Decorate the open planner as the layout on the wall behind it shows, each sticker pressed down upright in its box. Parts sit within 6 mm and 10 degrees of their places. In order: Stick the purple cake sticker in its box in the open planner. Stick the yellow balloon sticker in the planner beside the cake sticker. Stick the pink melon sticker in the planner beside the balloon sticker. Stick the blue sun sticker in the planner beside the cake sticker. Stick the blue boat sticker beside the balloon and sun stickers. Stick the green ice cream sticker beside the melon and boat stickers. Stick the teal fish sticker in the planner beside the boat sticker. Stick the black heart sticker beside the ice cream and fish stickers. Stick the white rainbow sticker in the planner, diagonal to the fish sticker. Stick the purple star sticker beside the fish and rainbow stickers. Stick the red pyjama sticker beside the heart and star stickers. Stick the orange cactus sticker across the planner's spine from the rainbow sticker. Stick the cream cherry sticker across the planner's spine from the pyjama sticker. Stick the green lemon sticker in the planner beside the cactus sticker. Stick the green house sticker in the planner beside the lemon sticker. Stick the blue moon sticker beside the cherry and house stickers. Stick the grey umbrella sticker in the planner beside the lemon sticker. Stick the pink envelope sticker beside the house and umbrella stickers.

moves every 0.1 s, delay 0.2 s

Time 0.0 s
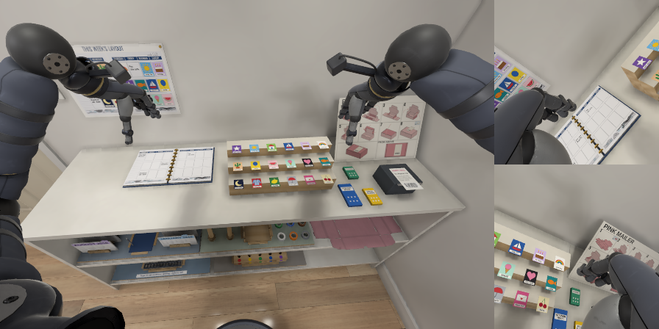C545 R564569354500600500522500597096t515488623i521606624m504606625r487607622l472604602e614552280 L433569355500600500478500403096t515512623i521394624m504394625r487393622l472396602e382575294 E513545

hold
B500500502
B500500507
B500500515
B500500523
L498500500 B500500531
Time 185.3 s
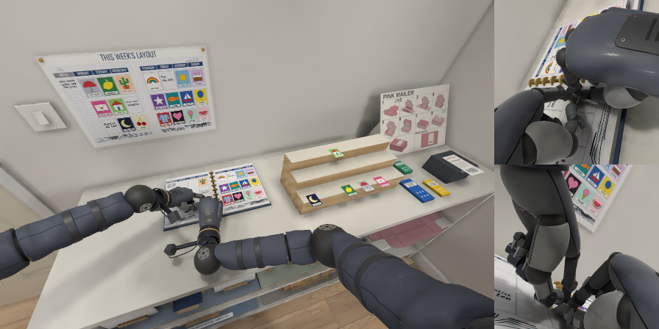C542 R464642355485564575501424565000t515541624i517552626m506545562r490543556l478541551e550611303 L449648350504600505444507417000t533422594i531383618m506459564r490463559l478462554e381582271 E491542

Li496510505
Rt503509497i502491497 Li495513506
Rt501504499i501496499 Li495514506
Rt500499500i500501500 Li494515506
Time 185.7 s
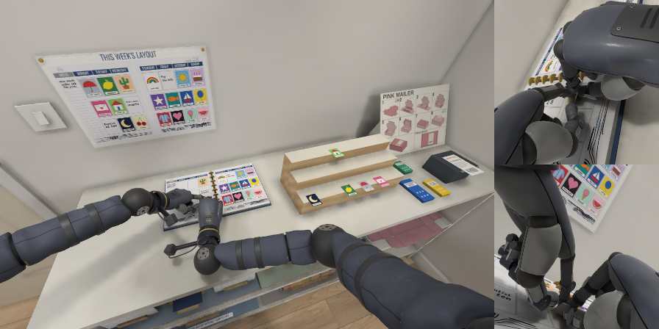C542 R464642355485564575501424565000t515541624i517552626m506545562r490543556l478541551e549611302 L448649350505600506444508417000t533422594i532380616m506459564r490463559l478462554e380582270 E491542

Rt500498500i499502500 Li494516507
Rt500497500i499503500 Li495517507
Rt500496500i499505500 Li495518507
Rt500490500i499511500m500499504r500498504l500500502 Li495518507
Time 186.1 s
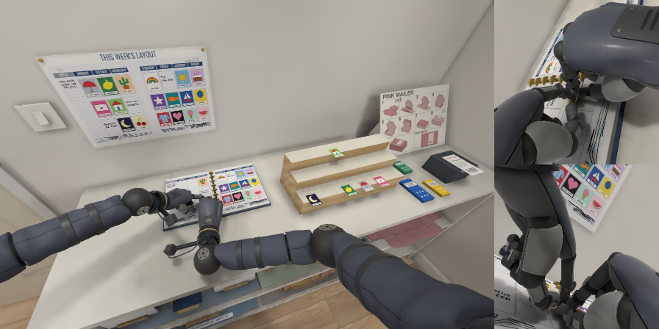C542 R464642355485564575501424565000t516539624i517553626m506545562r490543556l478541551e549611303 L449648350505600507444509418000t533422594i531382617m506459564r490463559l478462554e380582270 E491542

Rt500489500l500499503 Li495519507
Rt499490499i499507500m500499507r500498507l501498506 Li494520507
Rt499491500m500500504 Li494521507
Rt499491500r500499504l500500503 Li494522507
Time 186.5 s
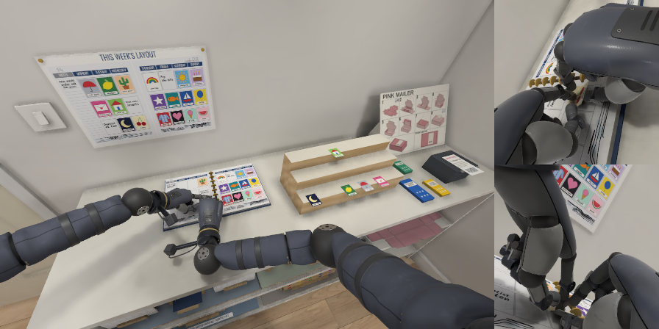C542 R464642355485564575501424565006t516532624i516561626m506544565r490541559l478541553e549611303 L449648350506600507444509418000t533422594i530383618m506459564r490463559l478462554e380582270 E491542

R499501498m500500502r500500502l500500502 Li494523507
R500500498t498492501m500500502r500500502l500500502 Li495524507
R500499496499500500500m500500502r500500502 Li495525507
R500498495m500500502 Li494526507
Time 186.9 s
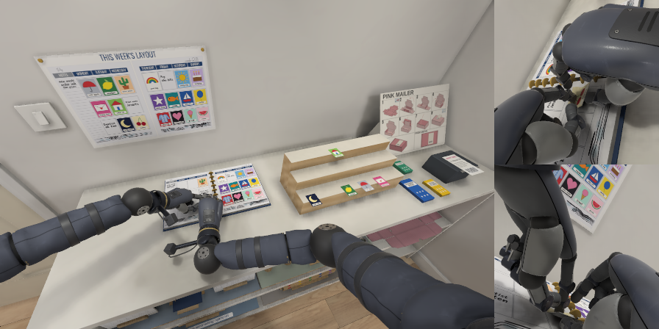C542 R464641356485564575501424565010t516529623i515565626m506544569r490540564l478540558e549611303 L449648350506600507444509418000t533422594i529385619m506459564r490463559l478462554e380582270 E491542

R501498491t498494501m500500502 Li494526507
R502497488t498495501m500500502e504500501 Li494527507
R503496488m500500502e504499501 Li494527507
R503495491t500501501e505499501 Li495528506
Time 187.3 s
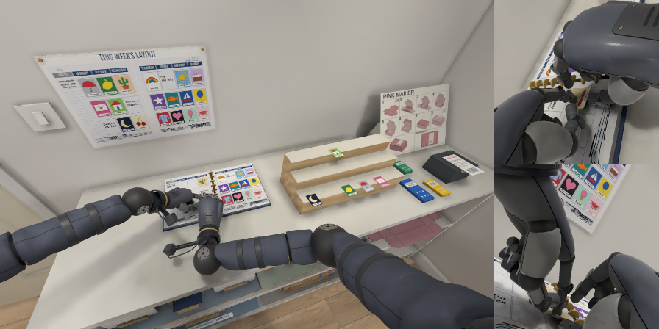C542 R464640354485564575502424565014t515525624i515565626m506544572r490540566l479540559e550611302 L449648350506600507444510418000t533422594i529387620m506459564r490463559l478462554e380582269 E491542

R509493490499499499500t501506500 L498507500
R517489491499498499500t501507500 L503498502e506494512
R530487494499497499500 L505492502i496526505
R543487497499497499500 L504489498i498522503
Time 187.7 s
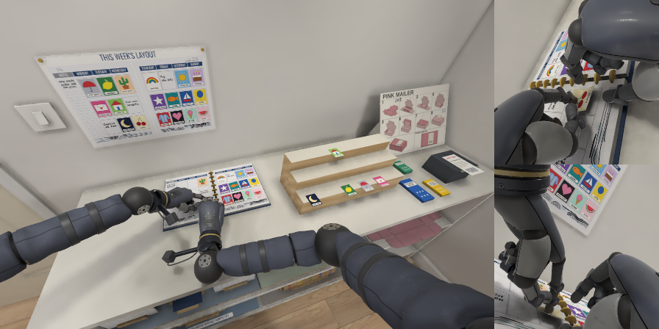C542 R467638348485565574501425566015t514524625i515565626m507544574r490540566l479540559e553610303 L450647350506600507444509418000t533422594i528390621m506459564r490463559l478462554e381582270 E491542

R550487500499497500500e554484503 L504493493i500507501
R552488501499497500500e555479500 L504499490i502493499
R552489501499497499500e556478495 L500509491i504480497
R552490502498498499500e555477490 L497516493i504481496
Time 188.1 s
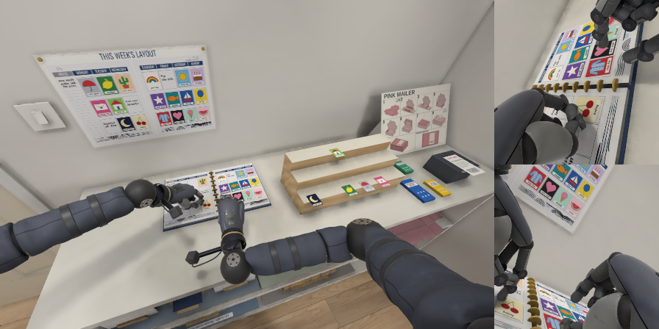C542 R483632346482566573497426567010t515529625i515564626m507544574r490540566l479540559e573606304 L452643349503600504445505417000t533423595i524415626m506459564r490463559l478462554e381579272 E491542

R552491503498498499500e554474486 L496515496i503485496
R552493503499497500500e553471482 Li502492497
R552494504499497500500e551469478 L501503500i501495498
R552494505499498499500e548468473 L505493501i501497499
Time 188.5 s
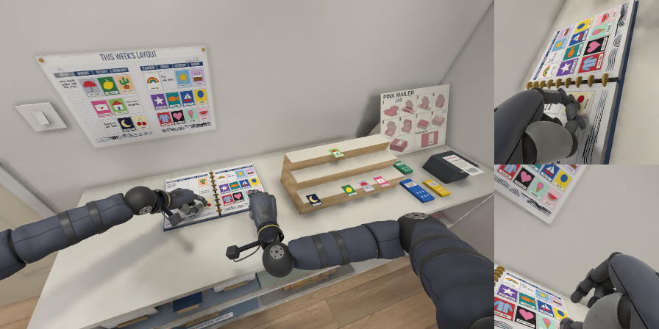C542 R506627347480568570493427568010t515529625i515564626m507544574r490540566l479540559e597596301 L451646347503600505445506417000t533422594i528394622m506459564r490463559l478462554e380581270 E491542

R553494504499498499500e544467468 L507491497
R552494502499497499500e541465465 L505494490i500499500
R552494502499497500500e536464463 L500504488i499502501
R552495503499497500500 L495513492
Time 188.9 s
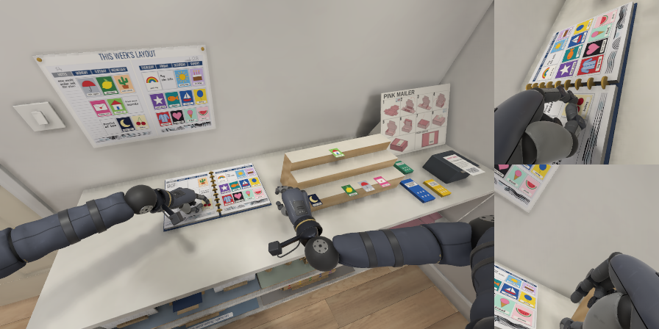C542 R526625348478569569490428569010t515529625i515564626m507544574r490540566l479540559e618582288 L452645346503600504445504417000t533422594i529389620m506459564r490463559l478462554e381580270 E491542

R552496503499498499500 L496514497
R552497503499498499500 L498508499
R553498503498497499500 L501501500
R553499504498497499500 L504493502i499505502
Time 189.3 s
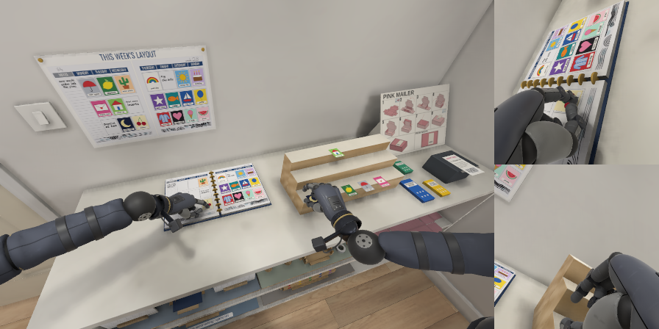C542 R551622349475571566487430570010t515529625i515564626m507544574r490540566l479540559e631567273 L452647343503600504444505417000t533422594i529387620m506459564r490463559l478462554e379582268 E491542

R553500504499497500500 L504488502
R552501504499497500500 L501487501
R550503503499497499500 L499491500i501500500
R545505504499497499500 Li501499500
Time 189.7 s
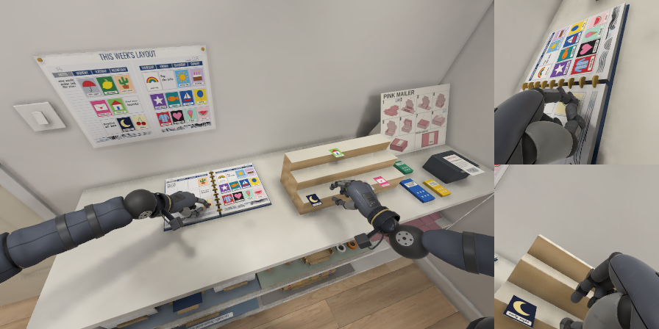C542 R574622350473572564483431570010t515529625i515564626m507544574r490540566l479540559e636556257 L453644343502600503445504417000t533422594i528391622m506459564r490463559l478462554e380581269 E491542

R532507505498497500500
R518507506498498500500
R507505504
hold
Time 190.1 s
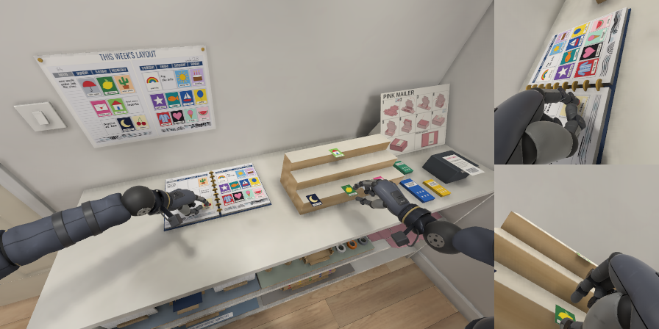C542 R593624352471574561479433571010t515529625i515564626m507544574r490540566l479540559e637553253 L453642343502600503445504417000t533422594i529390622m506459564r490463559l478462554e379580269 E491542

hold
hold
R498508504502500500500 L496496504
R497516509504500501500 L491491510
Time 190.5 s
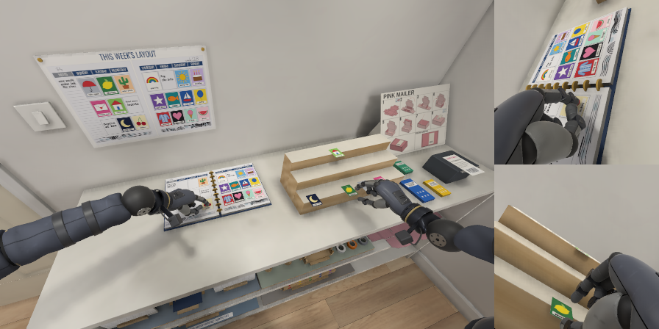C542 R595625353471574560478434571010t515529625i515564626m507544574r490540566l479540559e637553253 L453642343502600503445504417000t533422594i529390622m506459564r490463559l478462554e379580269 E491542

R496516512504500501500 L483488519
R496510512503500501500t500505500i501495500 L477489527
R497504509t500506500i501494500 L471492532
R499502504t500506500i501494500 L469496534
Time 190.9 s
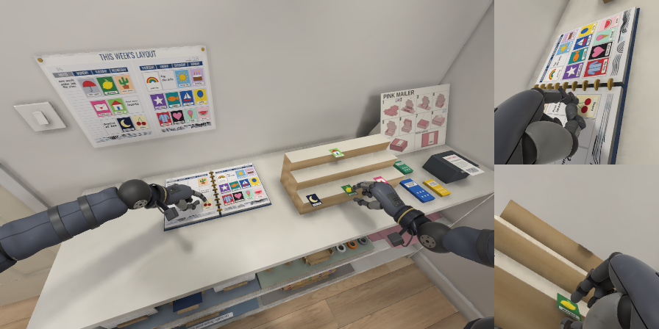C542 R593630356470571563479430568010t515529625i515564626m507544574r490540566l479540559e636557259 L449639347502600503445504417000t533422594i529390622m506459564r490463559l478462554e379577270 E491542

Rt500506500i500494500 L468499535e507495512
R500500499t500506500i500494500 L468501535
R500499498t500506500 L470502534
R501499497t500503499 L472503530
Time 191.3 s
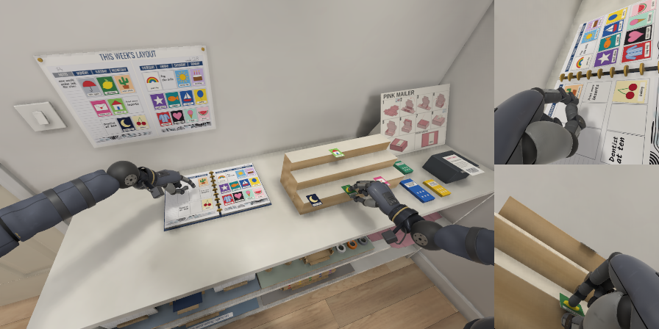C542 R593631359470570564479429567000t515536625i516558626m507544574r490540566l479540559e636559261 L436637362502600503445503417000t533422594i529390622m506459564r490463559l478462554e381575274 E491542

R501499497t500505498i501493498r500500499 L479503523
R501498497t501506497i502491497m500500497r500500497l500500498 L486502515
Rt501507497i502491496 L493501507
R500497499t501510497i502489496m500500497r500500497l501500497
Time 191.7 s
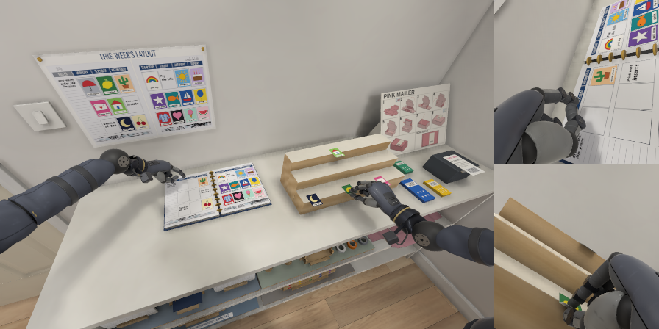C542 R593630358470570564479429568000t515541624i516555626m507544574r490540566l479540559e636559260 L425638374502600503445503417000t533422594i529390622m506459564r490463559l478462554e387576279 E491542

Rt500511496m500500497r500500497
Ri502488496m500500497r500500497l501501498
Rm500500497r500500497l500500498
Rt501510497m500500497r500500497l500500498
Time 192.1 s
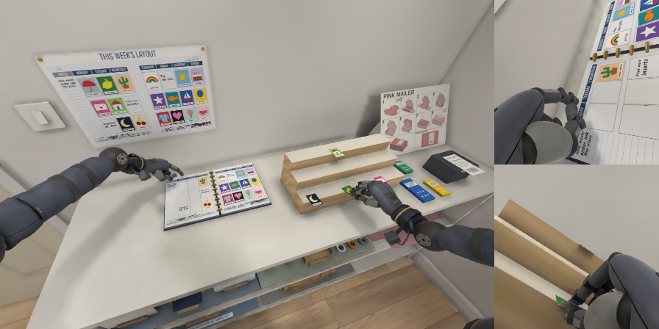C542 R593630357470570564479429568000t515542624i517553626m507544570r490540562l479540556e636558259 L423638376502600503445504417000t533422594i529390622m506459564r490463559l478462554e388577281 E491542

R500499500m500500497l500500498
R500495499m500500497r500501498l500501498 L500500500
R500490499
R500482498m500501498l500501498
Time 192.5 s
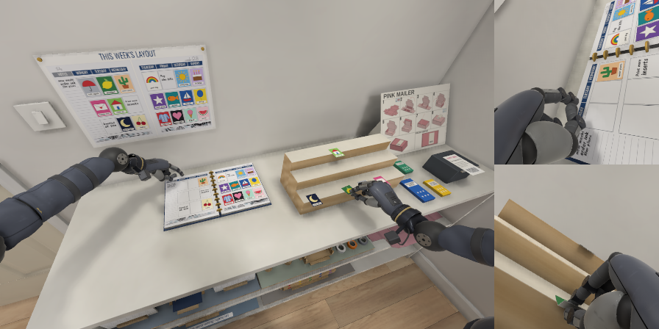C542 R593629357470570564479429568000t516542624i518552626m507544566r490540559l479540554e636558259 L423638376502600503445504417000t533422594i529390622m506459564r490463559l478462554e388577281 E491542

R499476497m500501498r499501499
R493474495500500501500
R484476493500501501500
R470477494501502501500t501511496r500501499l500501500
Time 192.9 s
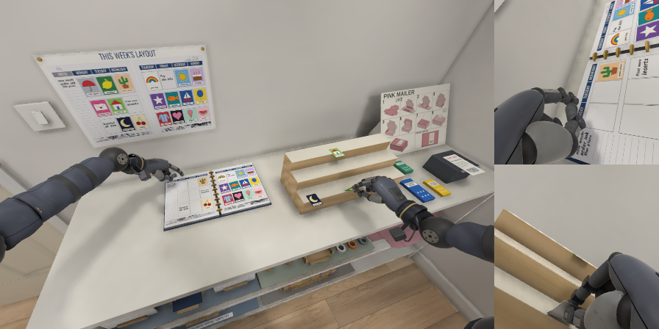C542 R593622357470570564479429568000t516542624i518552626m507545563r490541557l478541551e637554255 L423638376502600503445504417000t533422594i529390622m506459564r490463559l478462554e388577281 E491542

R458478495501502502500
R452481497
R449485499500501501500
R448490501501501501500
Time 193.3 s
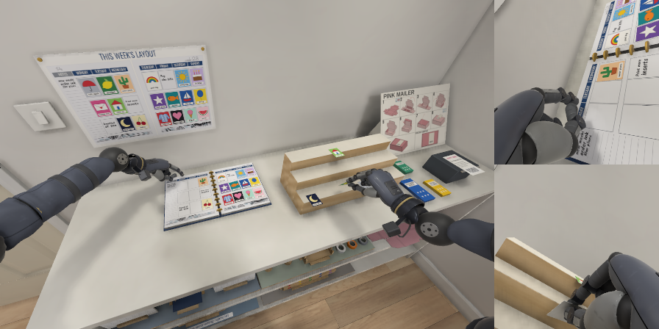C542 R581612354470569566482428568000t516542624i518553626m507545563r490542556l478542551e637552253 L423638376502600503445504417000t533422594i529390622m506459564r490463559l478462554e388577281 E491542

R448494502501501501500
R448496504500501501500e489521538
R447498506500501501500
R447499508501501501500t502511496r500501500
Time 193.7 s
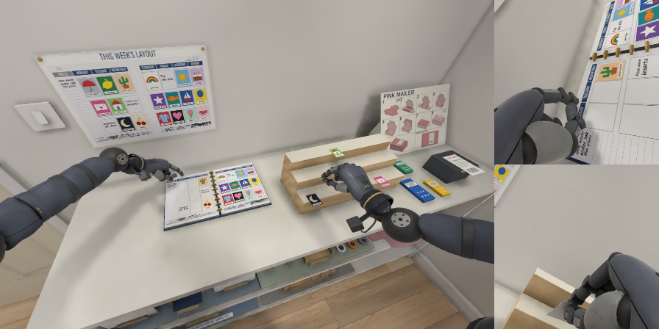C542 R562608354470568566484428567000t516542624i518553626m507545563r490542556l478542551e635559262 L423638376502600503445504417000t533422594i529390622m506459564r490463559l478462554e388577281 E491542

R447502507500502501500
R448504508500502501500
R448505509
R449507510501501501500
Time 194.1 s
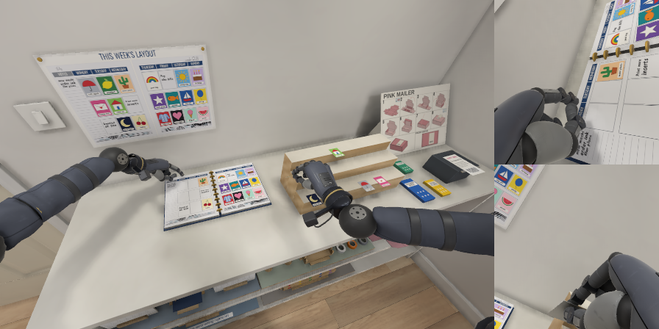C542 R536607357470568567487427567000t516542624i518553626m507545563r490543556l478542551e626569281 L423638376502600503445504417000t533422594i529390622m506459564r490463559l478462554e388577281 E491542

R449507511
R449509512500501501500e454519534
R449510512500501501500
R450511512501501501500
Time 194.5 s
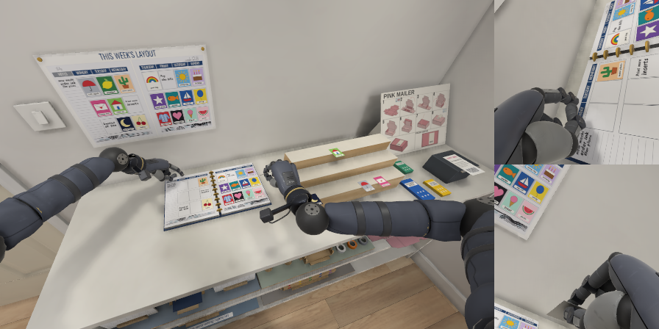C542 R514610361470567568489427567000t516542624i518553626m507545563r490543556l478542551e609580299 L423638376502600503445504417000t533422594i529390622m506459564r490463559l478462554e388577281 E491542

R451512512501501501500
R451512513500501501500
R451513514500502501500e449513513
R451515514e448511510
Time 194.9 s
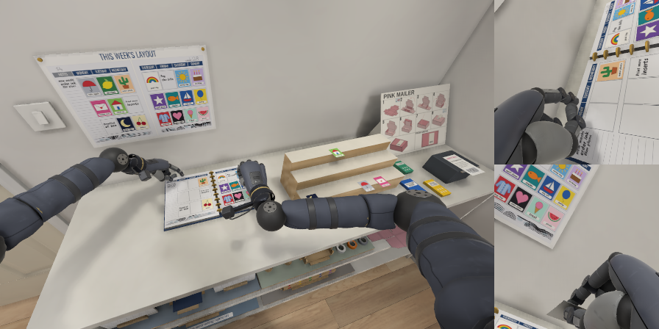C542 R492615367470566569491426567000t516542624i518553626m507545563r490543556l478542551e588588310 L423638376502600503445504417000t533422594i529390622m506459564r490463559l478462554e388577281 E491542

R452516514501501502500t503511496i500489496e448511505
R453518514e448511501
R453518514501501501500e448515494
R455521515500501501500e447518488
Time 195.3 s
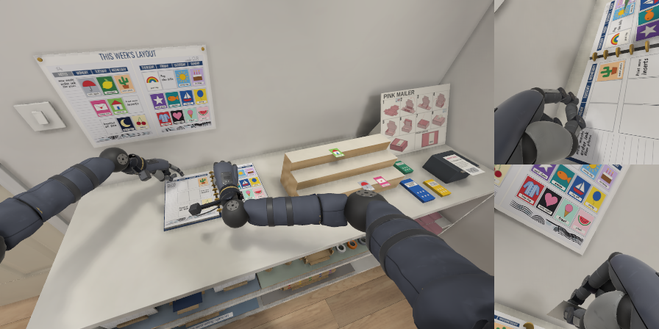C542 R471621373470565570494426567000t516542624i517553626m507545563r490543556l478542551e566594314 L423638376502600503445504417000t533422594i529390622m506459564r490463559l478462554e388577281 E491542

R458522514500501502500
R468522511
R479520508501501501500
R490518504
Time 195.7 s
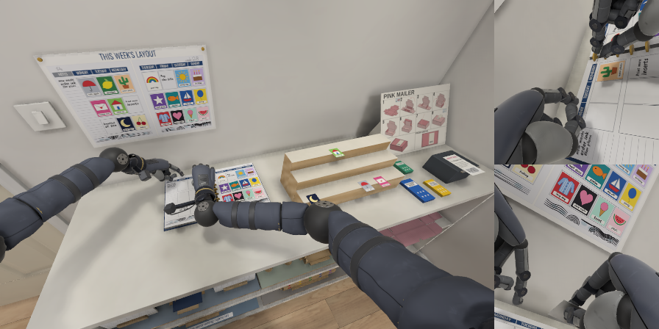C542 R451630380470565570496426567000t516542624i516553626m507545563r490543556l478542551e543600310 L423638376502600503445504417000t533422594i529390622m506459564r490463559l478462554e388577281 E491542

R498514501
R502512498
R502512496
R501509496
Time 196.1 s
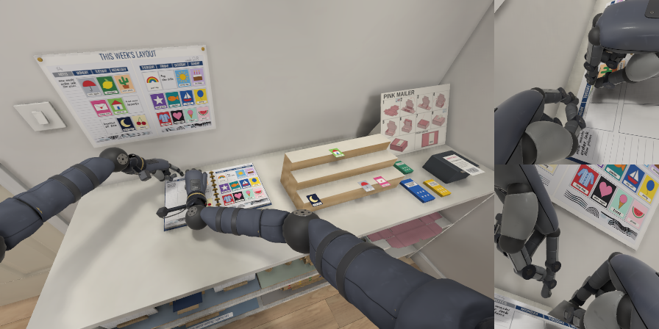C542 R445638382471564571498425566000t516542624i516553626m507545563r490543556l478542551e533602306 L423638376502600503445504417000t533422594i529390622m506459564r490463559l478462554e388577281 E491542

R501507498
hold
R500501499
hold
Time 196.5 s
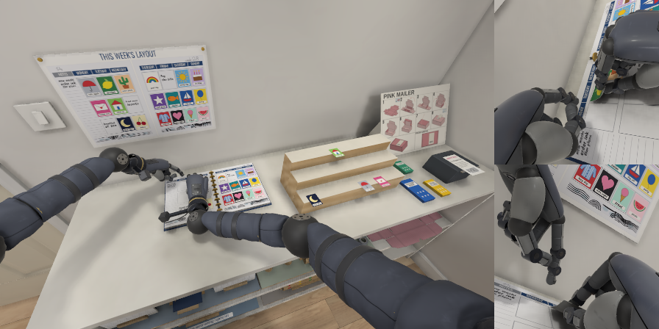C542 R445642380470564571498425566000t516542624i516553626m507545563r490543556l478542551e532603304 L423638376502600503445504417000t533422594i529390622m506459564r490463559l478462554e388577281 E491542

hold
R500500501 L505501501
R501500502 L511504501
R501500502500499500500 L517508501
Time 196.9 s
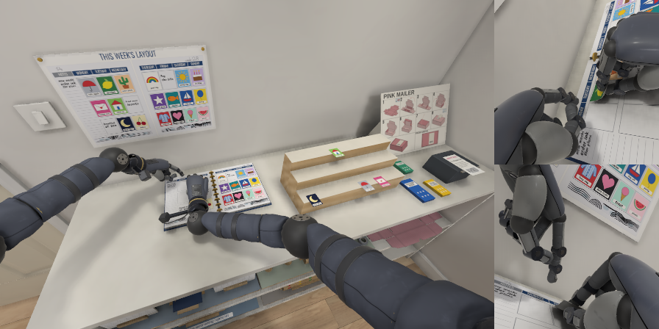C542 R445642380470564571498425566000t516542624i516553626m507545563r490543556l478542551e532603304 L423638376502600503445504417000t533422594i529390622m506459564r490463559l478462554e388577281 E491542

R501500502 L519510500
L516511500
L511512499
L503514498
